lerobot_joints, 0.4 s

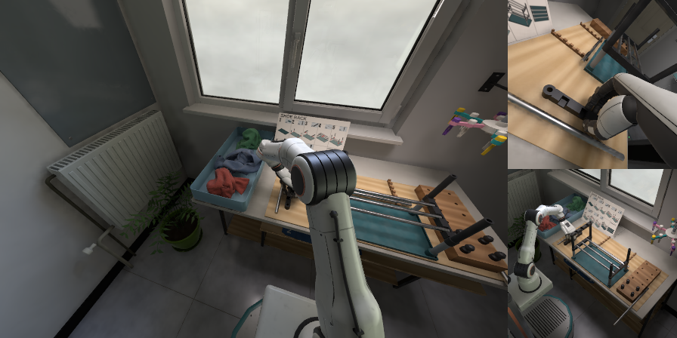R joints -29 40 85 -60 93 104, 623 164 35, 0 0 -100, 0 -100 0, 20, tips 21 44 176, 34 85 178, 9 86 178, -14 57 92, -30 56 83. Torso joints 458. Base. Camera 22 182 731, 70 21 -68, 29 -96 0
{"j1.pos": -28.6, "j2.pos": 39.7, "j3.pos": 84.6, "j4.pos": -60.3, "j5.pos": 93.0, "j6.pos": 104.2, "grip.pos": 15, "thumb_x.pos": 21.4, "thumb_y.pos": 43.9, "thumb_z.pos": 176.4, "index_x.pos": 33.6, "index_y.pos": 85.5, "index_z.pos": 178.0, "middle_x.pos": 9.1, "middle_y.pos": 86.0, "middle_z.pos": 177.7, "ring_x.pos": -13.7, "ring_y.pos": 57.4, "ring_z.pos": 92.0, "little_x.pos": -30.1, "little_y.pos": 55.5, "little_z.pos": 83.1, "t1.pos": 458.2, "forward.pos": 0.0, "left.pos": 0.0, "turn_left.pos": 0.0}

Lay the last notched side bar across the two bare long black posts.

{"j1.pos": -28.6, "j2.pos": 38.3, "j3.pos": 84.2, "j4.pos": -61.0, "j5.pos": 95.0, "j6.pos": 102.4, "grip.pos": 4, "thumb_x.pos": 22.2, "thumb_y.pos": 54.2, "thumb_z.pos": 173.8, "index_x.pos": 32.7, "index_y.pos": 80.4, "index_z.pos": 176.5, "middle_x.pos": 9.1, "middle_y.pos": 82.4, "middle_z.pos": 176.6, "ring_x.pos": -13.6, "ring_y.pos": 57.5, "ring_z.pos": 85.1, "little_x.pos": -28.8, "little_y.pos": 56.5, "little_z.pos": 77.6, "t1.pos": 458.3, "forward.pos": 0.0, "left.pos": -0.2, "turn_left.pos": 0.0}
